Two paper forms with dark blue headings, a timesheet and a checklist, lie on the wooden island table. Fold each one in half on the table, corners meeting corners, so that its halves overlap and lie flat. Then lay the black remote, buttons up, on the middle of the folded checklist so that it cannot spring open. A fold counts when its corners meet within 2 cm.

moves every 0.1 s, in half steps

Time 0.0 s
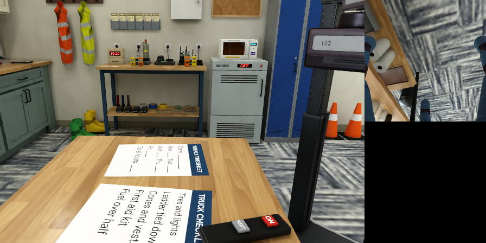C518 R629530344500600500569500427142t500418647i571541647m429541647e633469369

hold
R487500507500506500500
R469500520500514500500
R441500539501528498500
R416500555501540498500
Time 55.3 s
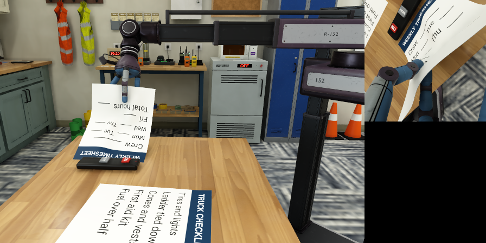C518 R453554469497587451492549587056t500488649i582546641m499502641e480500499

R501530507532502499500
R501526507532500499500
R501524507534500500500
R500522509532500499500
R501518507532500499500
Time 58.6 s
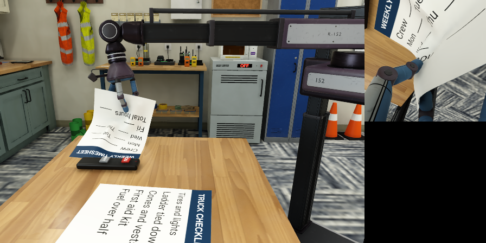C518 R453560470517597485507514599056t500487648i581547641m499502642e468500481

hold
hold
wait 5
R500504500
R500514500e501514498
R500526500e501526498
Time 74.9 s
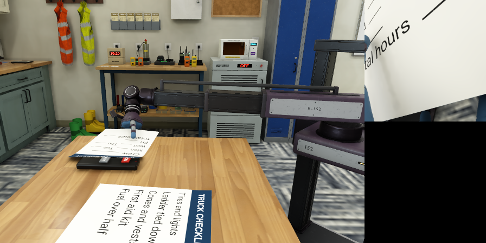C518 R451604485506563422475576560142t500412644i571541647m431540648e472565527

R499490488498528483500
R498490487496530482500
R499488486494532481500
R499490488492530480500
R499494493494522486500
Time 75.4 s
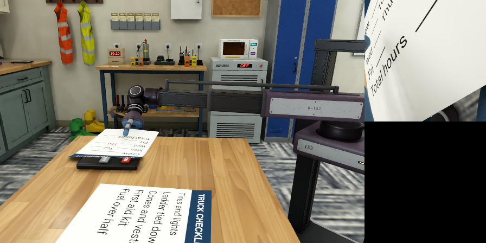C518 R451601482497560420501580560142t500412644i571541647m430541647e477564526

R499496497
hold
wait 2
R500496500
R500488500e501486498
R500474500e501472498
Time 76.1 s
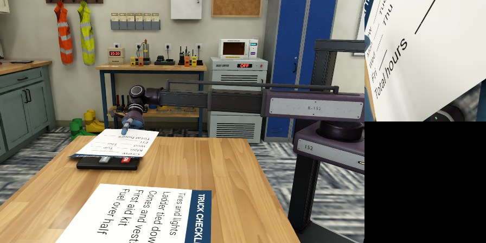C518 R450600482496559419504581559142t500412644i571541647m430541647e478564526

R500458500e500460500
R500444500e501450503
R500432500e502446505
R500432500e502446505
R500436500e501446503
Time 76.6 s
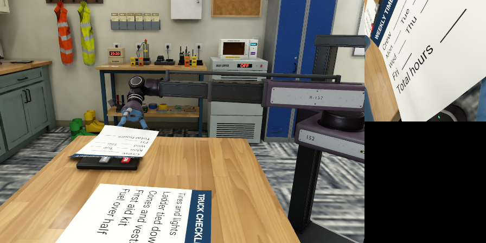C518 R450589482496558418504582558142t500412644i571541647m430541647e478553527

R500438500e502446501
R500438500e502446501
R500438500e502446501
R500440500e500446500
R500440500e500446500
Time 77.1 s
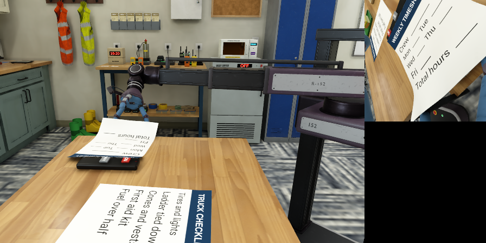C518 R450576482496557418504582557142t500412644i571541647m430541647e478541527

R501442498e501446498
R501444498e501446498
R500452500e500446496
R500466500e499462497
hold
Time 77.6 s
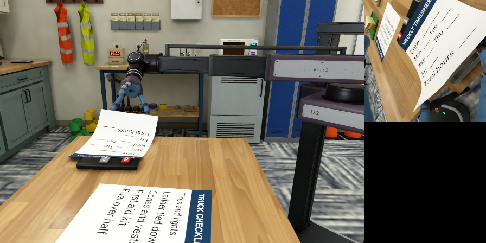C518 R450565482496559419504581559142t500412644i571541647m430541647e478529526

hold
hold
hold
hold
hold
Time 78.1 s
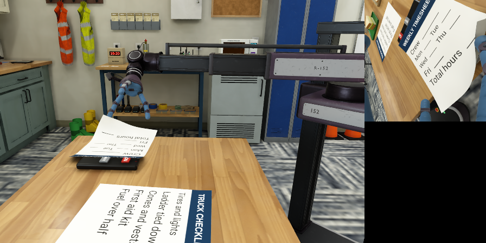C518 R450565482496559419504581559142t500412644i571541647m430541647e478528526

hold
R496508529506500501500
R493518555511500501500
R490532562521500500500
R488540544525500500500
R491532520521500500500
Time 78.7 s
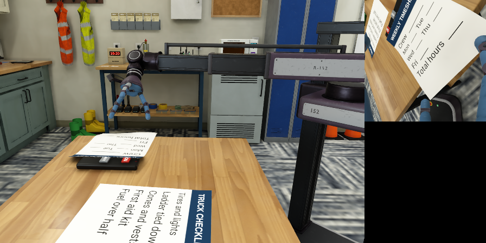C518 R449570491496567426504574567142t500412644i571541647m430541647e476528531

hold
R499506502504500500500
R500502500
hold
hold
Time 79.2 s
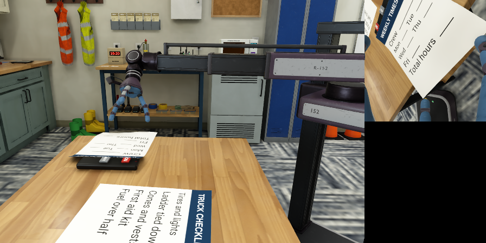C518 R449572492496571429504571571142t500412644i571541647m430541647e476528530

Rt500489493
hold
hold
hold
hold
hold
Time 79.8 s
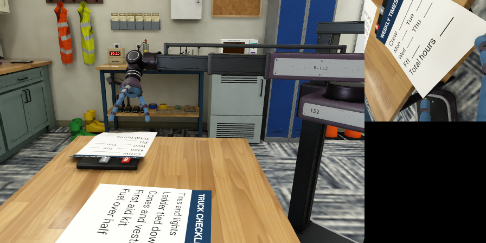C518 R449572492496571429504571571142t500401637i571541647m430541647e476528530

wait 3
R500502500
R500512500e498512499
R500528500e498528499
R500544500e498544499
R500558500e497550496
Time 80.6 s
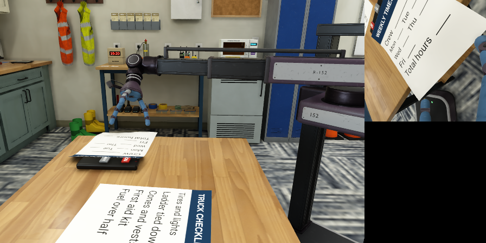C518 R449577492496571429504571571142t500401637i571541647m430541647e476532530

R500568500e497554492
R500566500e498554495
R500564500e497554496
R500562500e498554499
R500562500e498554499
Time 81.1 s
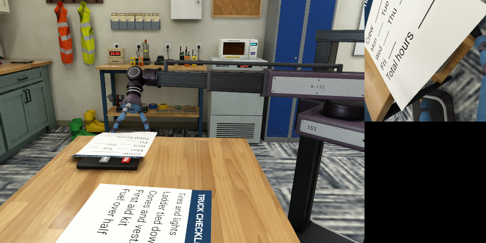C518 R449590492496572431504569572142t500401637i571541647m430541647e476545529

R500560500e498554499
R500562500e498554499
R500560500e498554499
R500562500e498554499
R500558500e497554501
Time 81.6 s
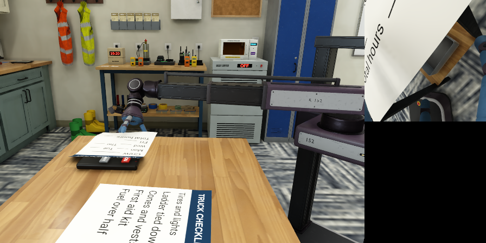C518 R449603492496572431504569572142t500401637i571541647m430541647e476557529

R500548500e497554505
R500532500e497538505
hold
hold
R500500500
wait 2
R501502507
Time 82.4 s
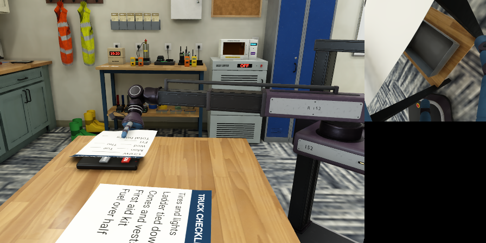C518 R449608492496570429504571570142t500399635i571541647m430541647e476564530

R501502516
R500502522503498499500
R500502522
R501502516
hold
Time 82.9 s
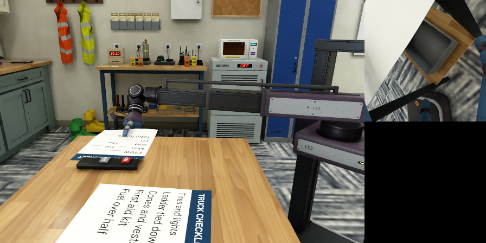C518 R449608496496571429503571571142t500398635i571541647m430541647e475564533

hold
hold
hold
hold
hold
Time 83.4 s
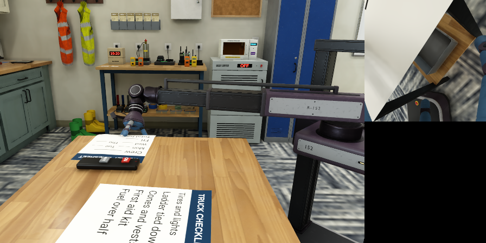C518 R449608496497571429503571571142t500398635i571541647m430541647e475564533

R499490486494502499500
R496480469487502500500
R497476451485502499500
R498480440488502501500
R498484436491500500500
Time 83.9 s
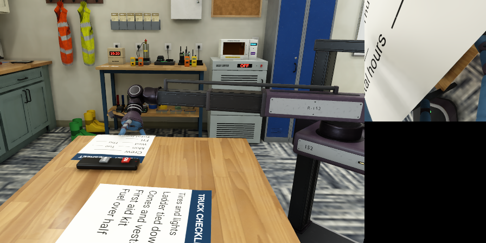C518 R448604487496565424504576564142t500401637i571541647m430541647e475565530

R498486436491500500500
R498490456
hold
hold
R500498500
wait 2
R500490500e502490501
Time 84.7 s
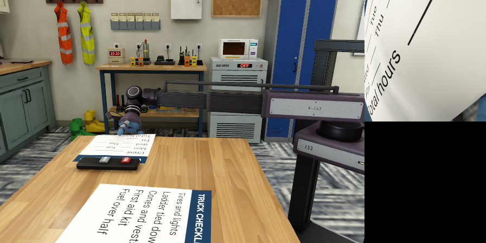C518 R448603480496562422504578562142t500401637i571541647m430541647e475564524

R500476500e502476501
R500456500e502460501
R500442500e501450503
R500432500e502446505
R500432500e502446505
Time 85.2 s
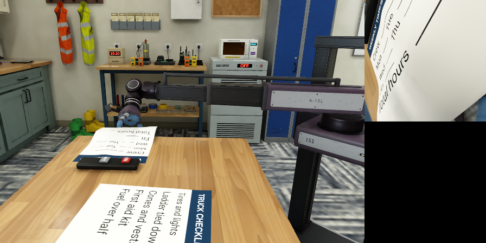C518 R448594480496561421504579561142t500401637i571541647m430541647e475556524

R500434500502500501500e501446503
R500440500e502446501
R500442500e501446498
R500452500e500446496
R501466498e500460496
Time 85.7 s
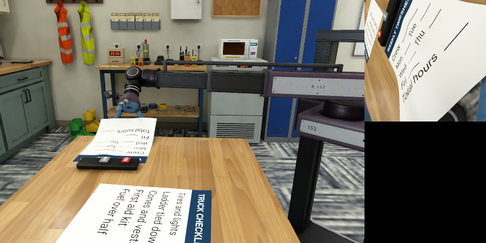C518 R448581480496561421504579561142t500401637i571541647m430541647e475544524

hold
hold
hold
hold
hold
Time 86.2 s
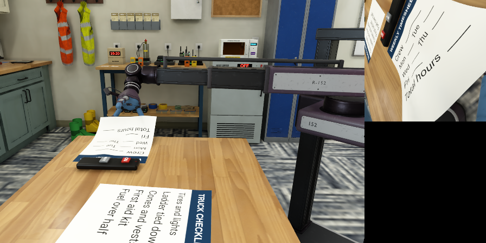C518 R448579480496562422504579562142t500401637i571541647m430541647e475541524

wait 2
R499494481496500500500
R498484465490500502500
R497472458483500502500
R498460465477500501500
R500452475472500501500
